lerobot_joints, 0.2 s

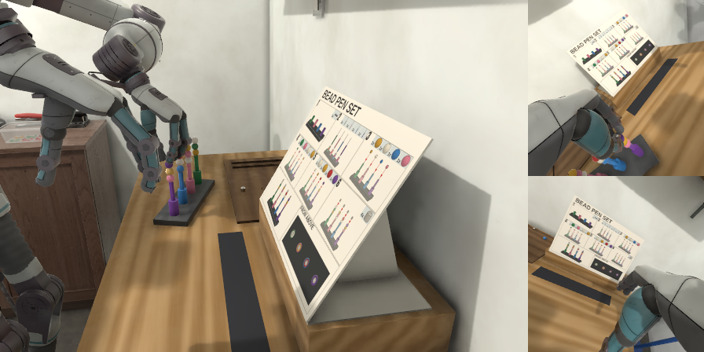R joints 67 85 -75 136 -136 60 -118, 489 -348 288, 0 0 -100, 100 0 0, 119, tips 21 -14 152, 30 130 154, 6 130 155. L joints 71 50 -95 134 23 -75 80, 471 71 177, 0 0 -100, -97 23 0, 6, tips 21 -44 153, 34 -70 155, 9 -70 155. Torso joints 565. Base. Camera 720 -845 482, -1 93 -37, 100 1 -1
{"right_j1.pos": 66.7, "right_j2.pos": 85.4, "right_j3.pos": -74.7, "right_j4.pos": 135.9, "right_j5.pos": -135.5, "right_j6.pos": 60.4, "right_j7.pos": -117.6, "right_grip.pos": 100, "right_thumb_x.pos": 21.3, "right_thumb_y.pos": -13.6, "right_thumb_z.pos": 151.9, "right_index_x.pos": 29.9, "right_index_y.pos": 129.6, "right_index_z.pos": 153.6, "right_middle_x.pos": 5.7, "right_middle_y.pos": 130.3, "right_middle_z.pos": 154.5, "left_j1.pos": 70.5, "left_j2.pos": 49.7, "left_j3.pos": -94.7, "left_j4.pos": 133.8, "left_j5.pos": 23.1, "left_j6.pos": -75.2, "left_j7.pos": 79.6, "left_grip.pos": 5, "left_thumb_x.pos": 21.2, "left_thumb_y.pos": -44.1, "left_thumb_z.pos": 153.5, "left_index_x.pos": 33.8, "left_index_y.pos": -70.3, "left_index_z.pos": 155.1, "left_middle_x.pos": 9.3, "left_middle_y.pos": -70.1, "left_middle_z.pos": 154.9, "t1.pos": 565.2, "forward.pos": 0.0, "left.pos": 0.0, "turn_left.pos": 0.0}

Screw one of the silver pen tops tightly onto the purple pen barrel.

{"right_j1.pos": 66.7, "right_j2.pos": 85.4, "right_j3.pos": -74.7, "right_j4.pos": 136.0, "right_j5.pos": -135.6, "right_j6.pos": 60.5, "right_j7.pos": -117.5, "right_grip.pos": 100, "right_thumb_x.pos": 21.2, "right_thumb_y.pos": -13.5, "right_thumb_z.pos": 151.9, "right_index_x.pos": 30.0, "right_index_y.pos": 129.5, "right_index_z.pos": 153.6, "right_middle_x.pos": 5.7, "right_middle_y.pos": 130.2, "right_middle_z.pos": 154.5, "left_j1.pos": 71.8, "left_j2.pos": 51.8, "left_j3.pos": -95.7, "left_j4.pos": 133.3, "left_j5.pos": 25.0, "left_j6.pos": -68.0, "left_j7.pos": 72.1, "left_grip.pos": 0, "left_thumb_x.pos": 21.2, "left_thumb_y.pos": -45.1, "left_thumb_z.pos": 152.5, "left_index_x.pos": 33.8, "left_index_y.pos": -69.3, "left_index_z.pos": 154.1, "left_middle_x.pos": 9.3, "left_middle_y.pos": -69.1, "left_middle_z.pos": 153.9, "t1.pos": 565.2, "forward.pos": 0.1, "left.pos": 0.0, "turn_left.pos": 0.0}
